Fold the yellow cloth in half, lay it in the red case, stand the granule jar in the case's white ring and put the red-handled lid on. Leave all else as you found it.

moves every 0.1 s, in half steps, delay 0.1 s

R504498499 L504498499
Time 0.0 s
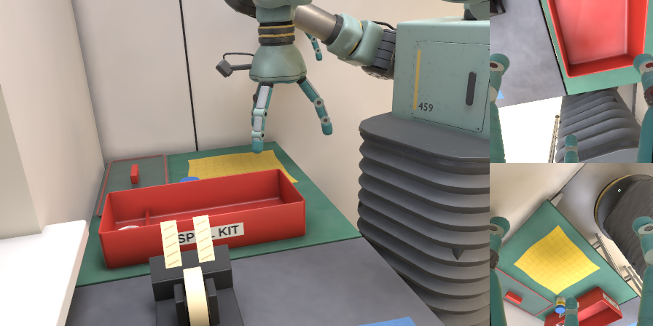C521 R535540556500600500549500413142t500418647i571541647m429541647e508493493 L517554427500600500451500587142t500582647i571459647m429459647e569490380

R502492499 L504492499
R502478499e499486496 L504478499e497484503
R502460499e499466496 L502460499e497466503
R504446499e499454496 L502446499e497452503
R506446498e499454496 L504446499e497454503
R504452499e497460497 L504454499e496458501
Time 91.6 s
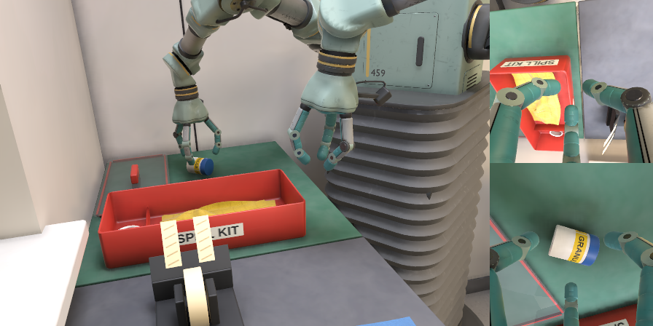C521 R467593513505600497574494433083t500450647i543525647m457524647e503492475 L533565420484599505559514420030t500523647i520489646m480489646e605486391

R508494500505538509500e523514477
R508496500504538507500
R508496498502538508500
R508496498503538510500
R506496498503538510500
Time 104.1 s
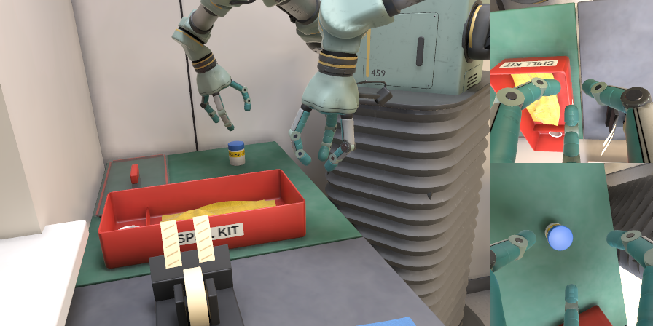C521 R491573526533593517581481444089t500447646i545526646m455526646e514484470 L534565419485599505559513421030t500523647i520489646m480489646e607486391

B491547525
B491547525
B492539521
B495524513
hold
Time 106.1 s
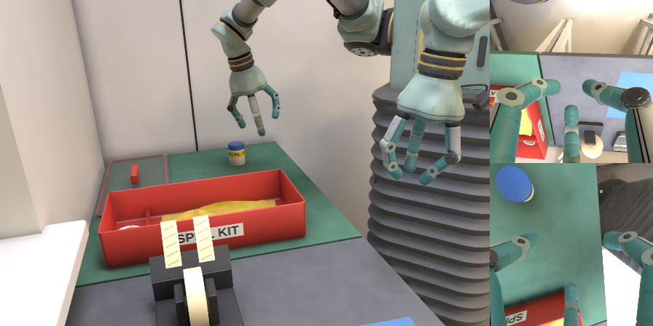C521 R508573509519597512588489454081t500451646i542524646m457524646e535479456 L566565400484599504566514426030t500523647i520489646m480489646e640486379

R464498556476496534500t500504500i495497500m505497500
R464500556479496535500t500499500i503502500m498501500
R466502556479496535500i507504501m493504501
R469514552482496530500
R472528548484496525500
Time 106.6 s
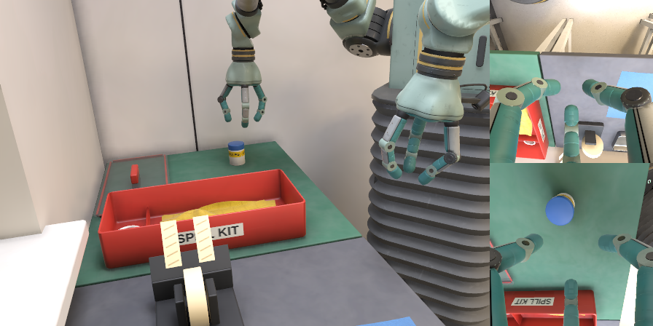C521 R498573521491599493590505458073t500455646i538522646m462522646e523466479 L566565401484599504566514426030t500523647i520489646m480489646e640486379

R481546535490498517500e440524573
R489554520e448540542
R496538507
R501514502
hold
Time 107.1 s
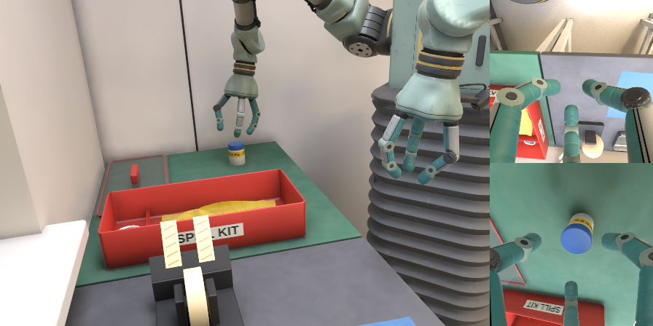C521 R493583529479597485590513458077t500454646i540523646m459523646e510470495 L565565401484599504566514426030t500523647i520489646m480489646e640486379

hold
hold
R502512501t500505500i496498500m504498500
R502526499
R502536499t500505500i496498500m504498500
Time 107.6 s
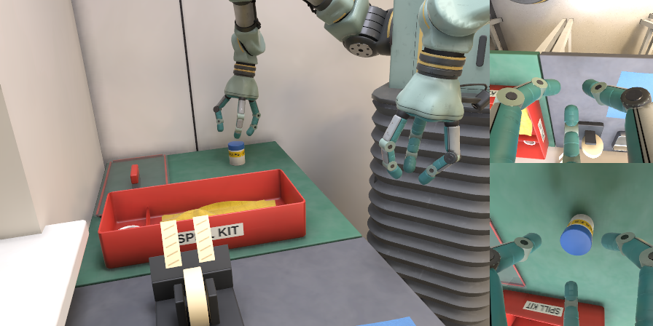C521 R493584529479597485590513458076t500454646i540523646m460523647e509471495 L566565401484599504566514426030t500523647i520489646m480489646e640486379

R502534499498500501500t500505500i496498500m504498500
R502534501t500505500i496498500m504498500
R504530501t500505500i496498500m504498500
R504518501t500505500i496498500m504498500
R502506499t500505500i496498500m504497500
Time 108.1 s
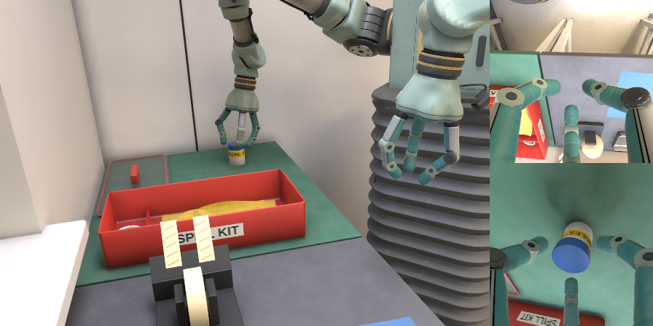C521 R493593529479597484590513458062t500462646i534520646m466520647e504480496 L565565401484599504566514426030t500523647i520489646m480489646e640486379

Rt500504500i496497500m504497500
Rt500504500i496497500m504497500
Rt500504500i496498500m504498500
Rt500504500i496498500m504498500
Rt500502500i496498500m504498500
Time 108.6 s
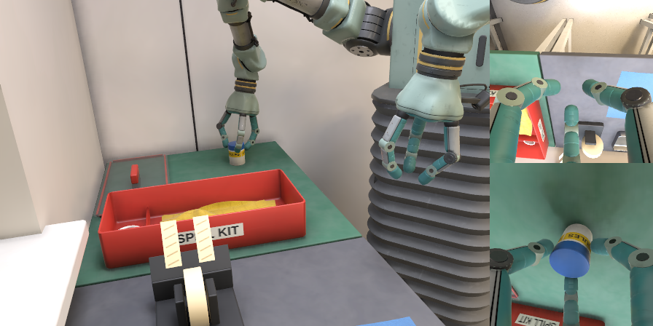C521 R493594528479596484590513458049t500469646i529516646m471516647e503481496 L565565401484599504566514426030t500523647i520489646m480489646e640486379

Rt500499500i496498500m504498500
Ri499499500m504498500
Rt500501500m501500500
Rt500510497i489494495m511494495
Rt500519493i477487489m522488489
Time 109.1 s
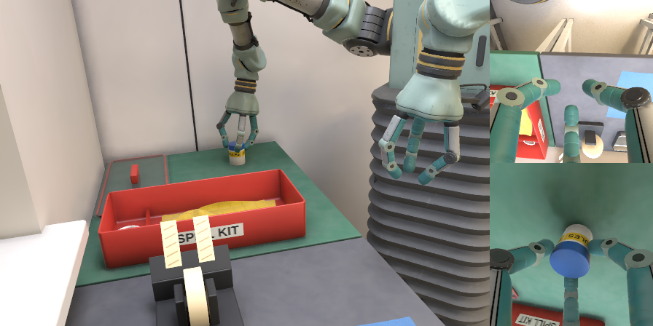C521 R493594528479596484590513458044t500469647i526515647m475514647e503481496 L565565401484599504566514426030t500523647i520489646m480489646e640486379

Rt500524489i470483483m529483483
hold
Ri472484484
R502476501t500522490e514478498
R502442501e534444496
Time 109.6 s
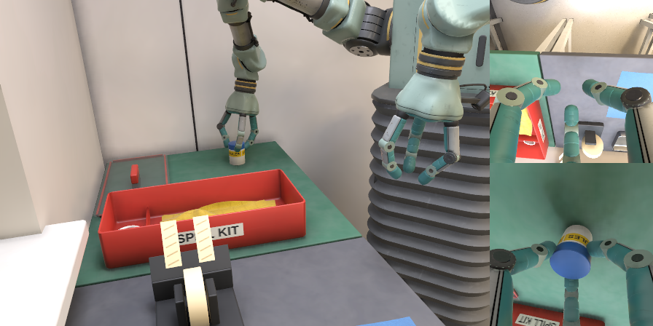C521 R493594528479596484590513458039t500472646i524514646m477514646e503481496 L565565401484599504566514426030t500523647i520489646m480489646e640486379

R504406499e560414491
R504384499e579402486
R495390483500502500500
R478416452500506500500
R460448420500508500500
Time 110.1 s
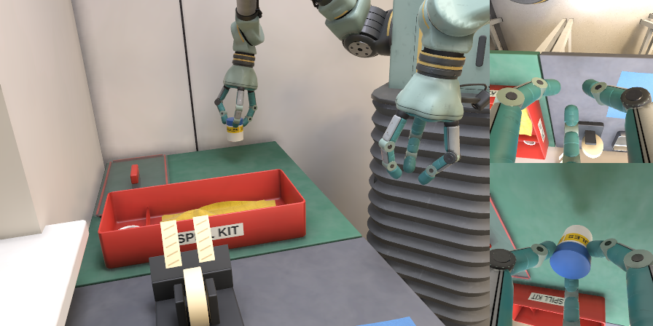C521 R493574528479596484590513458039t500472646i524514646m477514646e517463494 L566565401484599504566514426030t500523647i520489646m480489646e640486379

R450476398500510500500
R446492391500512500500e544542392
R447498388500514500500e540548401
R448496390500516500500e541550411
R448494390498516501500
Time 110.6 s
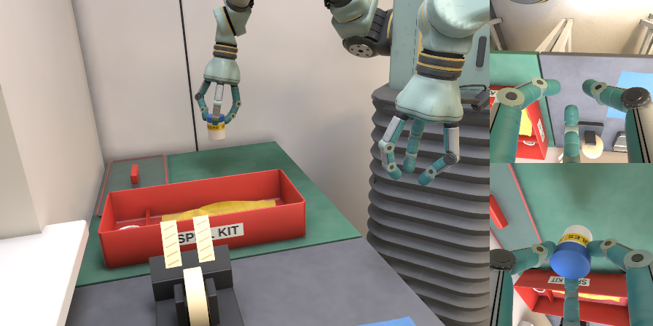C521 R481568505478597487586513450039t500472646i524514646m477514646e529467470 L565565400484599504566514426030t500523647i520489646m480489646e640486379

R448496390498514501500
R445496389498514501500
R445496389498514501500
R445496389499514502500
R445496389499514502500e507558465
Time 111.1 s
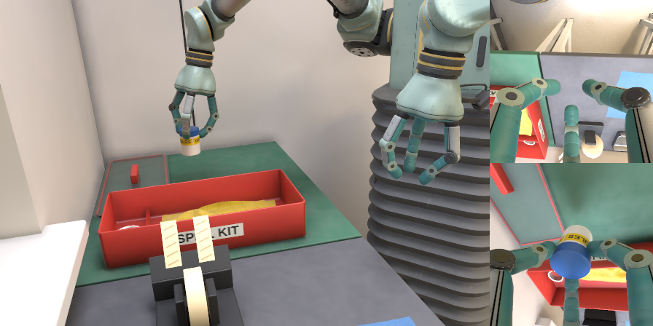C521 R467567478477597490579513440039t500472646i524514646m477514646e537481454 L566565401484599504566514426030t500523647i520489646m480489646e640486379

R445496389501514502500
R446494391500514500500
R446496391498514501500
R444496391498514501500
R445496389498514501500
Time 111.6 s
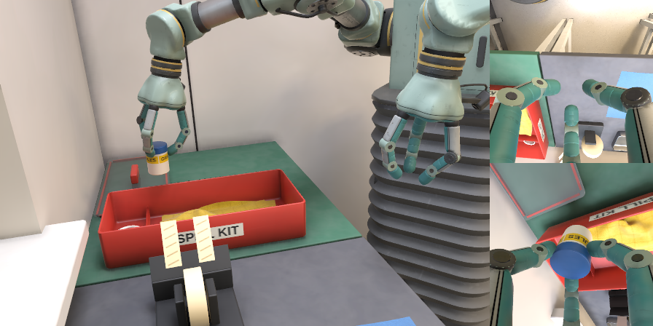C521 R454567451476597493572513432039t500472646i524514646m477514646e537495447 L566565401484599504566514426030t500523647i520489646m480489646e640486379

R451506402499512502500
R460524420499510502500
R475544449
R489560476
R498568494
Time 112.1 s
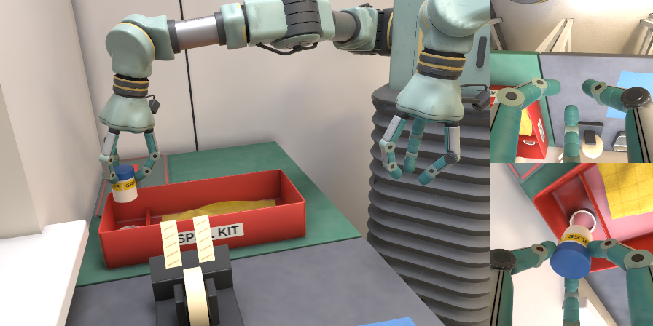C521 R443572429475597496565513425039t500472646i524514646m477514646e526510450 L565565401484599504566514426030t500523647i520489646m480489646e640486379

R502570501e488542503
R503554503
hold
R503504503
hold
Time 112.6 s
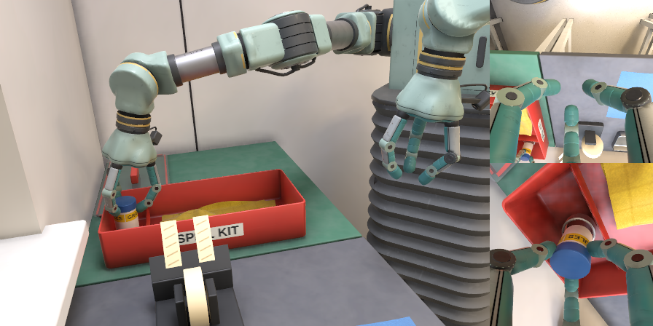C521 R442586428475597495565513425039t500472646i524514646m477514646e525518450 L566565401484599504566514426030t500523647i520489646m480489646e640486379

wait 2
R502496501
R501500502
R501504502
R501508504
R501508504
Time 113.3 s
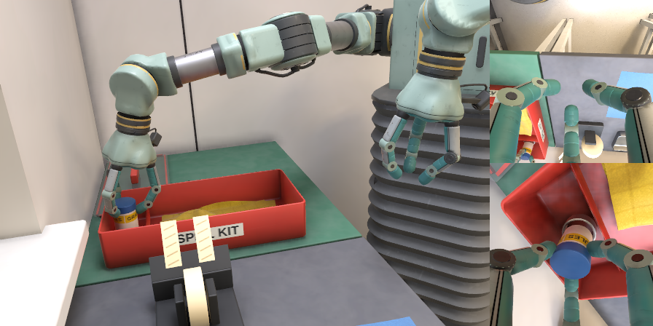C521 R442587428474597495565513425039t500472646i524514646m477514646e524518450 L566565401484599504566514426030t500523647i520489646m480489646e640486379

R501508504
R502508501
R502508501
R503508503
R503496503i471485484m527484485
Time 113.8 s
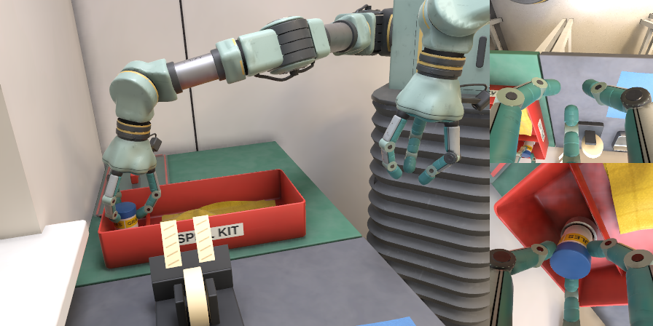C521 R441589428474597495565513425039t500472646i524514646m477514646e524520450 L566565401484599504566514426030t500523647i520489646m480489646e640486379

hold
hold
hold
hold
hold
hold
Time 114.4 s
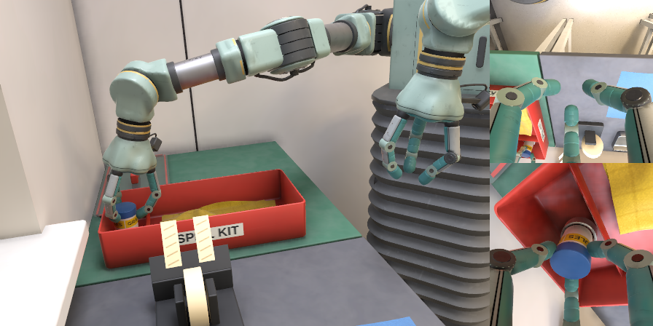C521 R441589428474597495565513425039t500472645i524514646m477514646e524520450 L566565401484599504566514426030t500523647i520489646m480489646e640486379

R502500501
R502504501
R502506501
R502506501
R502502501498500501500
R503500503
R503500503
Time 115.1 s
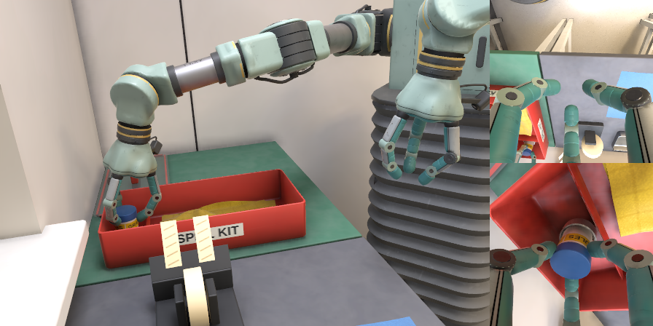C521 R441591428475597494565513425039t500473645i524514646m477514646e524521450 L565565401484599504566514426030t500523647i520489646m480489646e640486379

R502502501500500500500
R502506501
R502506501
R503506503
R503504503
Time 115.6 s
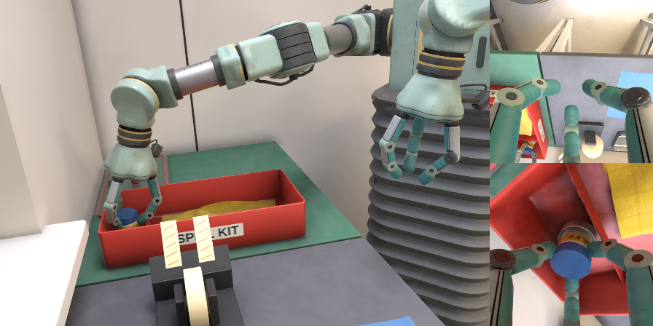C521 R441592428475597494565512425039t500473645i524514646m477514646e523522451 L566565401484599504566514426030t500523647i520489646m480489646e640486379

R503506503
hold
hold
hold
hold
R504502501
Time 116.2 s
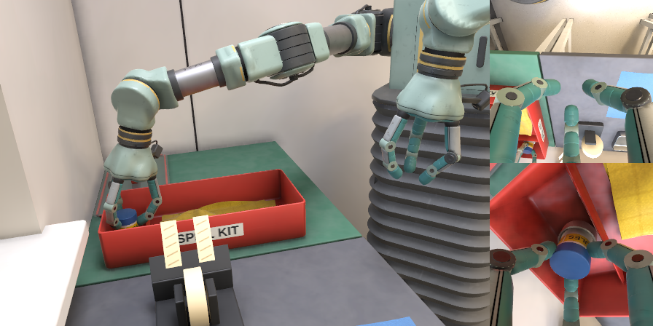C521 R441593428475597494565512425039t500472645i523514645m476513646e523522451 L566565401484599504566514426030t500523647i520489646m480489646e640486379

R502502501i473484485
R501500504
R502500506
R504500505
R505498505
hold
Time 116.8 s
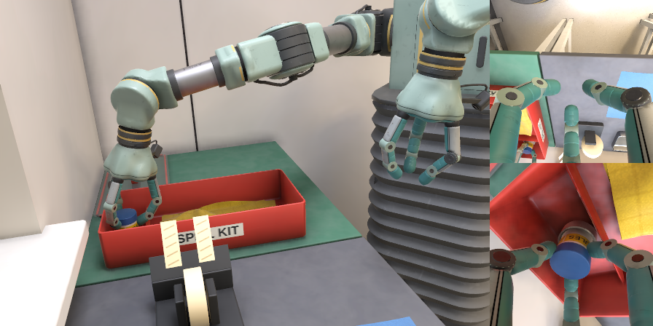C521 R441593428475597494565512425039t500472645i523515645m476513646e523522451 L566565401484599504566514426030t500523647i520489646m480489646e640486379

R505500503
R503502503
R504504501
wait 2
R504502501i473483485m528486484
R504500499
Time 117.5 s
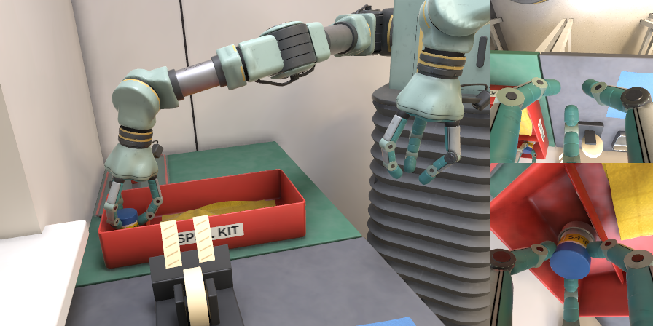C521 R441593428474597494565513425039t500472645i523514645m476513646e524522450 L566565401484599504566514426030t500523647i520489646m480489646e640486379

R506500498
R503498497
R502498499
hold
R498496501
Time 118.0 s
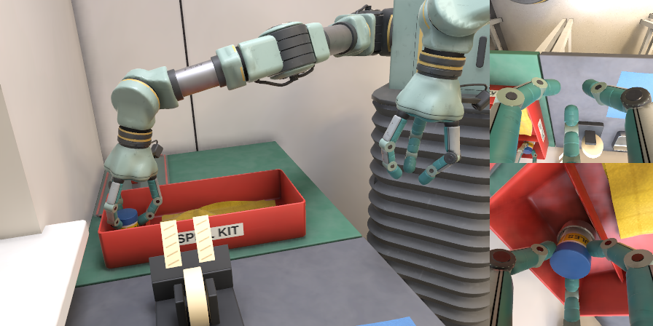C521 R442593428475597494565512425039t500472645i524514645m477514646e524522450 L566565401484599504566514426030t500523647i520489646m480489646e640486379

R498498501
R500500500t500522490i472485485m526484485
R502502499
R502504501
hold
hold
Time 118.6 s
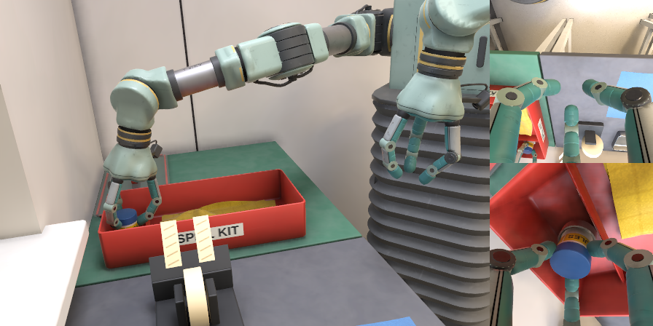C521 R441593428475597494565512425039t500472645i524514645m477514645e523523451 L566565401484599504566514426030t500523647i520489646m480489646e640486379

R502506501
hold
R502504499
R499502502
hold
R499500502
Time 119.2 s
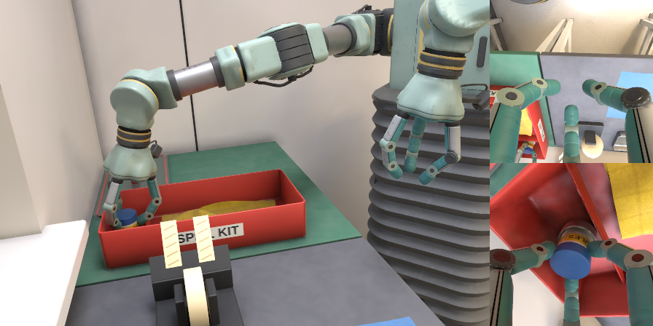C521 R441593428475597494565512425039t500472645i524514645m477514645e523523451 L566565401484599504566514426030t500523647i520489646m480489646e640486379

R501498504
hold
R501502504
hold
R503504503
hold
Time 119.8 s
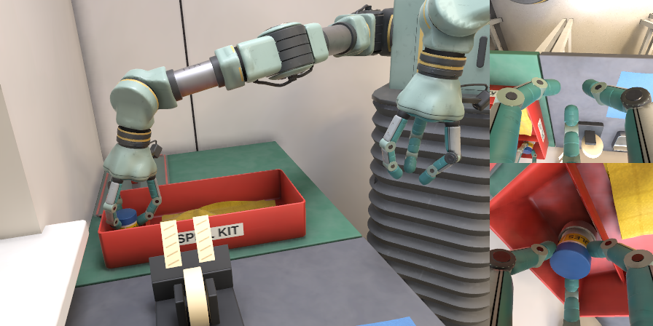C521 R441593428475597494565512425039t500472645i524514645m477514646e523522451 L566565401484599504566514426030t500523647i520489646m480489646e640486379

R502502506
R502500508
hold
R504498507
R505498505
hold
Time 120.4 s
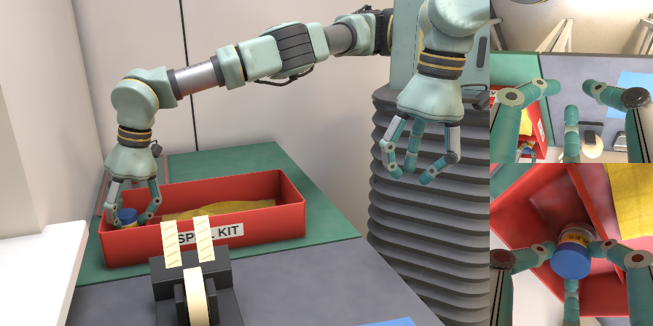C521 R441593429475597494565512425039t500472645i524514645m477514646e523522451 L566565400484599504566514426030t500523647i520489646m480489646e640486379

R505496503
R507498502
R506500500
R504502501
R504502501
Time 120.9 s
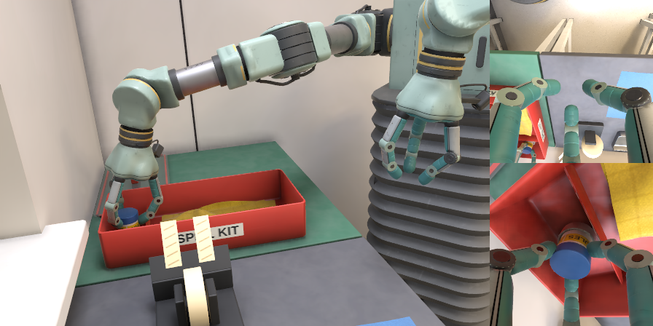C521 R442593429475597494565513425039t500472645i524514645m477514646e524522450 L566565401484599504566514426030t500523647i520489646m480489646e640486379

R504504501
R504504499
R504500499
R505500496
hold
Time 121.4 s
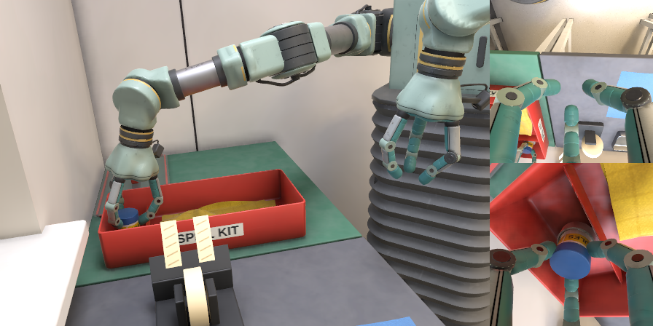C521 R442593428475597494565513425039t500472645i524514645m477514646e524522450 L566565401484599504566514426030t500523647i520489646m480489646e640486379

R503498497
R503498497
R503498495
R503496495
hold
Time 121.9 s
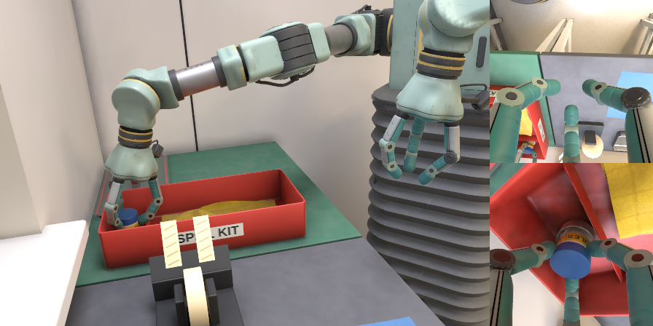C521 R442593428475597494565513425039t500472646i524514645m477514646e524522450 L566565401484599504566514426030t500523647i520489646m480489646e640486379

R502500499
R504502501
R504502501
R504504501
hold
R502504499
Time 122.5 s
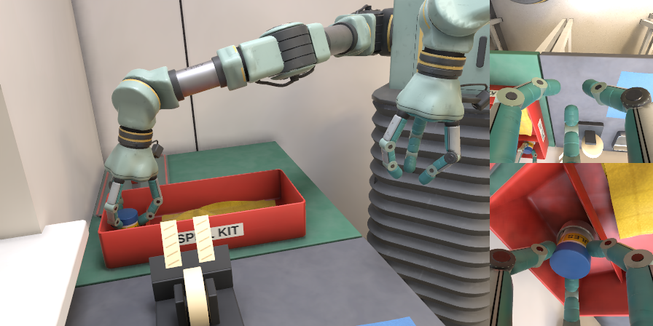C521 R442593428475597494565513425039t500472646i524514645m477514645e524522450 L566565401484599504566514426030t500523647i520489646m480489646e640486379

R501502498
R499502496
R499500496
R499498498t500523489i471486485
R502498501
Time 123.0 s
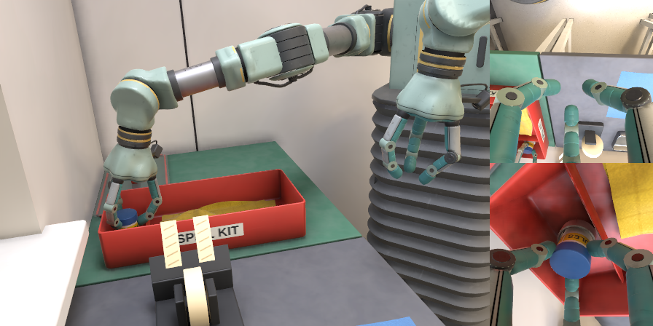C521 R441593428475597494565513425039t500472646i525513645m478514645e523523451 L566565401484599504566514426030t500523647i520489646m480489646e640486379

R502500501m525483485
R504502501
hold
R502504501
R500502500
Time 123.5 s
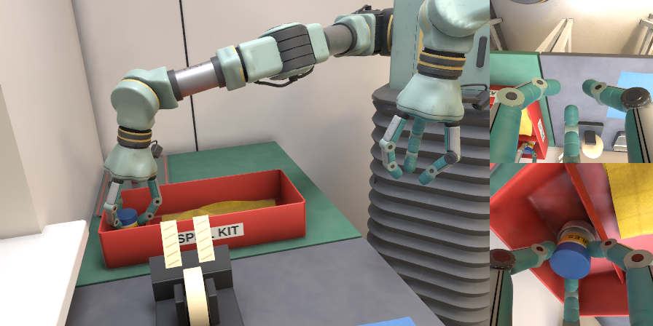C521 R441593428475597494565513425039t500472645i524514645m477513646e523523451 L566565401484599504566514426030t500523647i520489646m480489646e640486379

R498500499
R501500502
R503502503
R502504501
hold
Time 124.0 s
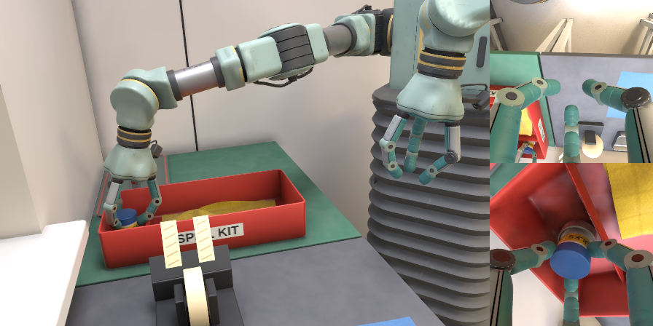C521 R441593428475597494565512425039t500472645i524514645m477513646e523523451 L566565401484599504566514426030t500523647i520489646m480489646e640486379

R502506501
R501504502
R499502502
Ri473485486m527485486
R501502504
hold
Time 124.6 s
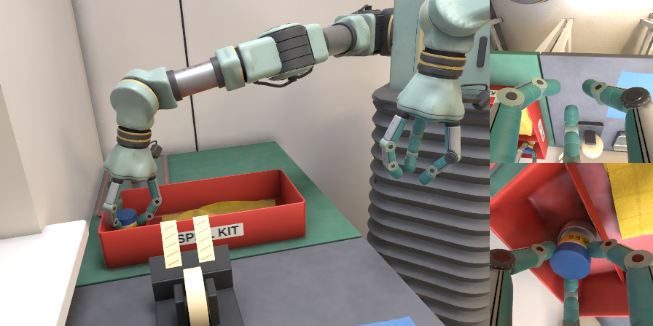C521 R441593428475597494565512425039t500472645i523515645m477513646e523523451 L566565401484599504566514426030t500523647i520489646m480489646e640486379

R501504502
hold
R501504504
R499500504
R499502504i474484486m528484485
hold
R501504504
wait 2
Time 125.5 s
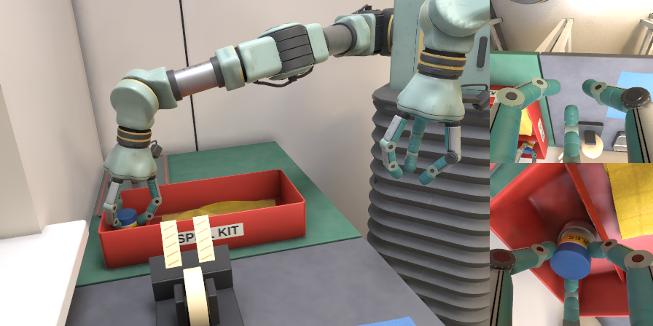C521 R441593428475597494565512425039t500473645i523515645m476513646e523523451 L566565401484599504566514426030t500523647i520489646m480489646e640486379

R500502506
R498500509
hold
R498498509
R501498510
hold
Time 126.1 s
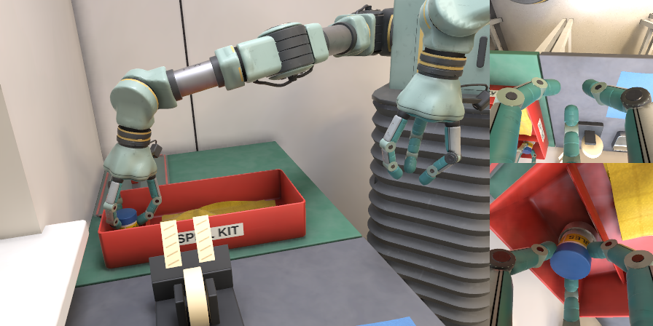C521 R441593429475597494565512425039t500473645i523515645m476514646e523522451 L566565400484599504566514426030t500523647i520489646m480489646e640486379

R500496508
R502498508
R500500508i474483486m528485484
R500502506
hold
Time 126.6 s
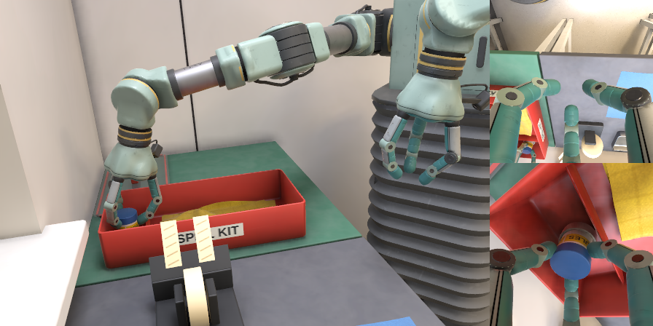C521 R441593429475597493565512425039t500473645i523515645m476514646e524522450 L566565400484599504566514426030t500523647i520489646m480489646e640486379

R500504506
R501504504
R502504506
R504502507
hold
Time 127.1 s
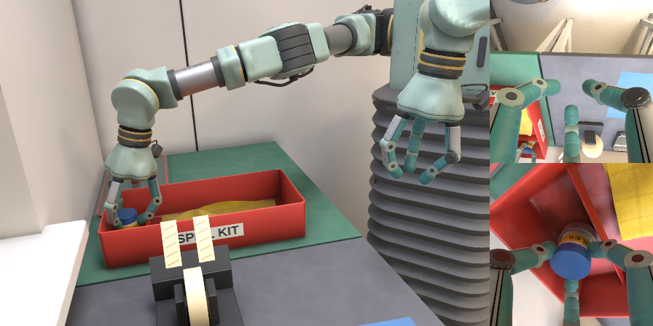C521 R441593429475597494565512425039t500473645i523515645m476514646e523522451 L566565401484599504566514426030t500523647i520489646m480489646e640486379

R504500507
R507498504
R507500504
R505498505
R505498503
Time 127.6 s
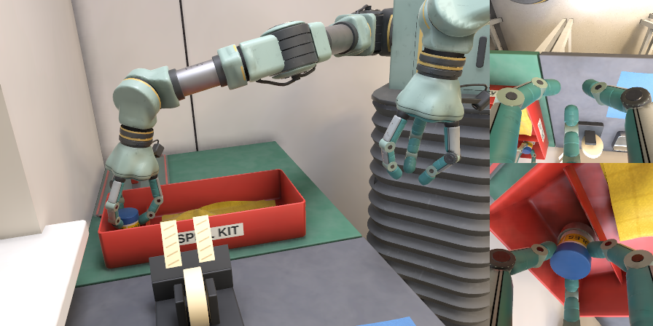C521 R442593429475596494565512425039t500473645i524515646m477514646e525522450 L566565401484599504566514426030t500523647i520489646m480489646e640486379

R506498500
R508496500
R506496498
R506498498
R506500500
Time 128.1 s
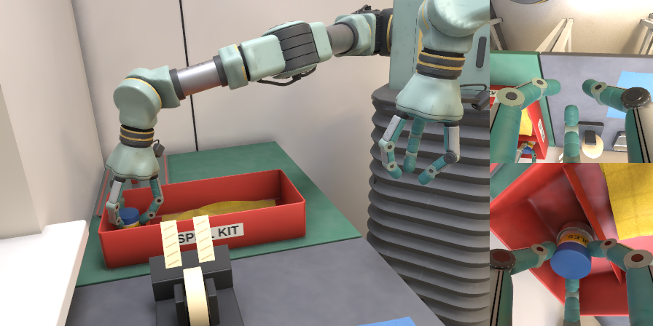C521 R442592428474596494565513425039t500473645i524514646m477514646e525522449 L565565401484599504566514426030t500523647i520489646m480489646e640486379

R505502503
R505504503
R503504503
R502506501
R504504501
R506502498
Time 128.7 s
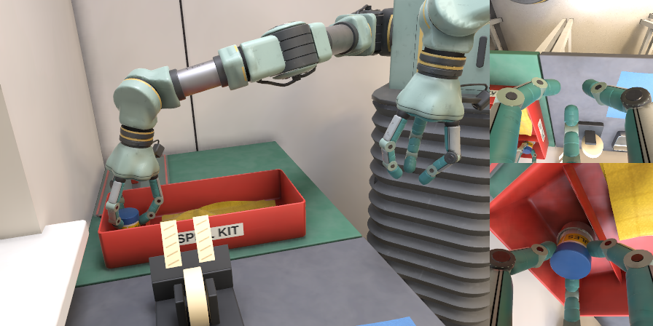C521 R442592428474596494565513425039t500473645i524514646m477514646e525522450 L566565401484599504566514426030t500523647i520489646m480489646e640486379

R505502496
R505502495
R505498495
R505500495
R503498495t499522490i472484484m526483485
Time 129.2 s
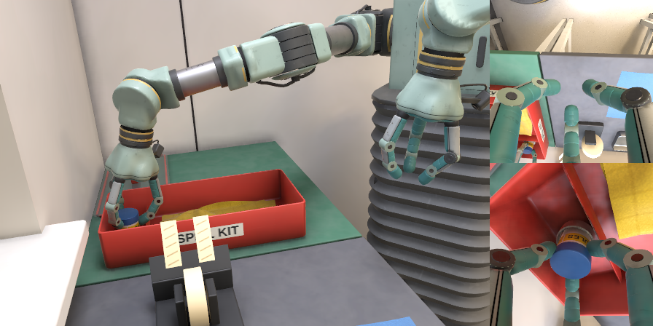C521 R442592428475597494565513425039t500473645i525514646m478514646e524522450 L566565401484599504566514426030t500523647i520489646m480489646e640486379

R502496493
R503498497
R504502501t499523490i471486485
hold
R504504499
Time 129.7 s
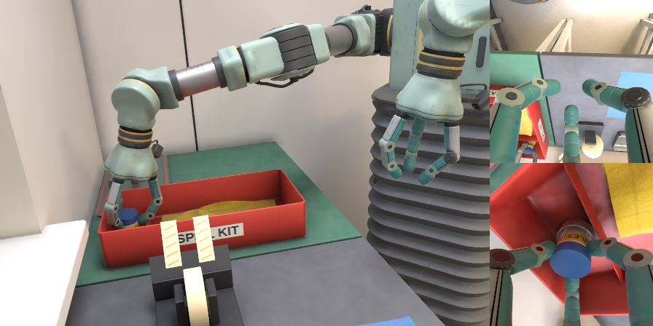C521 R442592428475597495565513425039t500472645i525513646m478514646e524523450 L566565401484599504566514426030t500523647i520489646m480489646e640486379

R504504499
R503502497
R501500496
R498502494
R498500494
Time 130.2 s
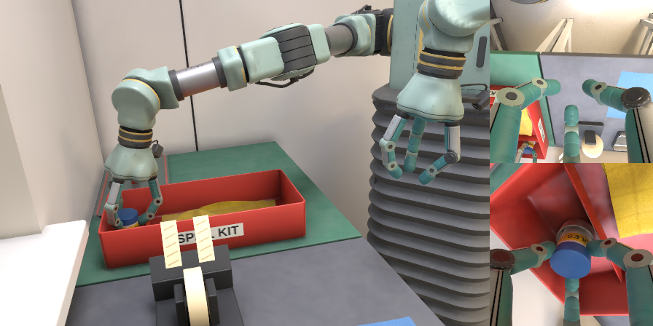C521 R442592428475597495565513425039t500472645i525513646m478514646e524523450 L566565401484599504566514426030t500523647i520489646m480489646e640486379

R501498498
R504498501
R504500501
R502502499
R502502499i471486484m525483485
